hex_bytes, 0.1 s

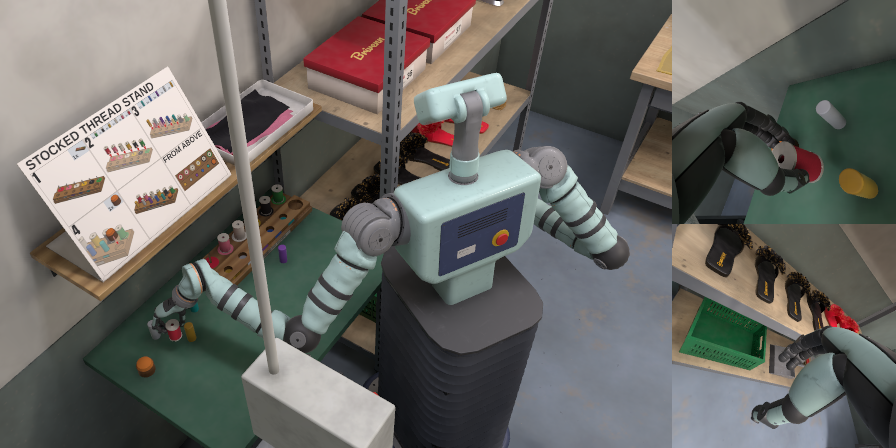R 452 1534 1512, 0 100 0, -44 0 90, 55, tips 13 5 105, 18 73 105, 3 73 106. L -458 1437 1075, 0 100 1, 97 -1 26, 28, tips 13 -18 104, 18 -58 105, 3 -59 105. Base. Camera 1544, -2 71 71, 100 2 0

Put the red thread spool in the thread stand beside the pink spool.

8008008008008008004EF8008008008008008008008008008BF8587D280080085DD5F800800800800800800800800800800800800
